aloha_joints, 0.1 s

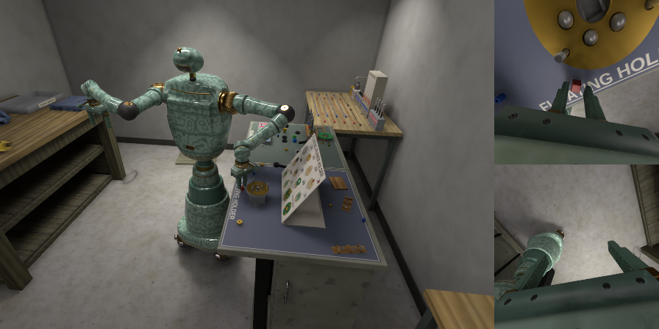R joints 92 -13 75 117 38 131 28, 321 -477 224, 0 0 -100, 0 -100 0, 110. L joints -44 94 21 124 97 -77 -54, 311 408 33, 0 0 -100, 90 -43 0, 27. Torso joints 382. Base. Camera 1351 846 849, -79 -31 -52, -38 93 1
[-0.770, 1.643, 0.367, 2.171, 1.699, -1.352, -0.941, 0.25, 1.609, -0.224, 1.306, 2.046, 0.661, 2.291, 0.482, 1.00, 0.382, 0.000, 0.000, 0.000]

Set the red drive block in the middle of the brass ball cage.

[-0.795, 1.668, 0.357, 2.163, 1.675, -1.302, -0.945, 0.25, 1.609, -0.224, 1.306, 2.046, 0.661, 2.291, 0.482, 1.00, 0.382, 0.000, 0.000, 0.000]
